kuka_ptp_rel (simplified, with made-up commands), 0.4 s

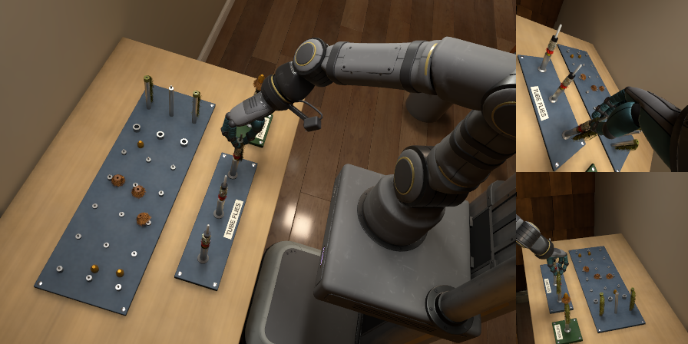R joints 70 -15 50 137 63 41 -89, 398 -16 133, 0 0 -100, 90 43 0, 4, tips 13 30 104, 21 46 105, 5 47 106. Torso joints 508. Base. Camera 345 479 802, 0 -55 -84, -95 -25 16

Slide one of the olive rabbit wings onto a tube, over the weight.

PTP_REL {A1 -0.03, A2 0.32, A3 0.23, A4 0.04, A5 0.07, A6 -0.42, A7 -0.06}
GRIP(6.0)
SET_thumb({thumb_x -1.0, thumb_y -8.1, thumb_z 2.5})
SET_index({index_x 1.7, index_y 5.0, index_z 1.6})
SET_middle({middle_x -0.1, middle_y 4.6, middle_z 1.9})
